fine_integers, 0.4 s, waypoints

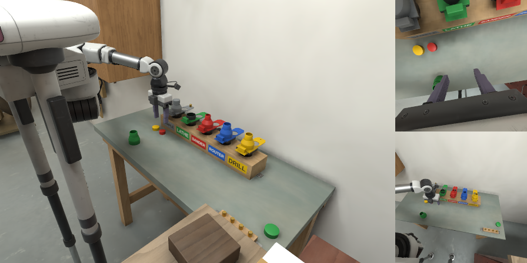R 578 -3 154, 1 0 -100, -8 -100 0, 58. Base. Camera -78 -742 640, 68 54 -49, 64 -77 3
57820,-295,15361,-31365,1316,-187,5847,0,0,0

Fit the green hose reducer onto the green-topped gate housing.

50974,12297,8628,-31338,1314,-114,5847,-2,5,3
